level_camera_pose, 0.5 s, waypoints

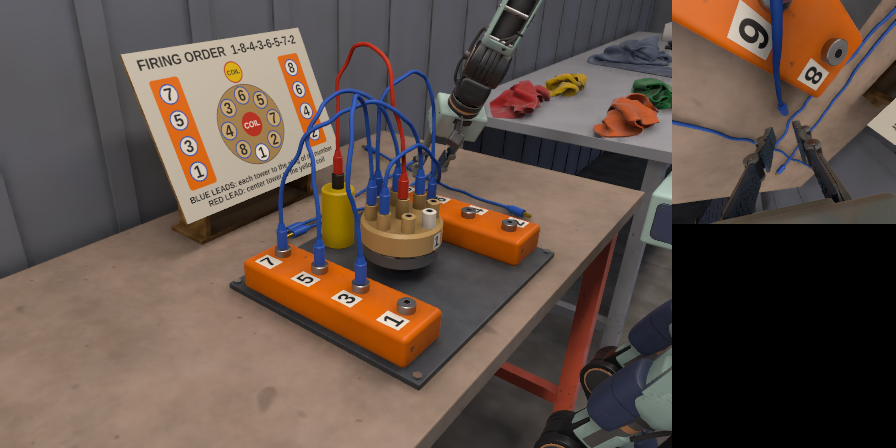R 194 433 1129, -25 86 44, -97 -22 -12, 32. Base. Camera 1311, 0 45 89, 100 0 0
R549608532475586544403478488032 B500500500

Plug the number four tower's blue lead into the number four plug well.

R544619531475588541403478487032
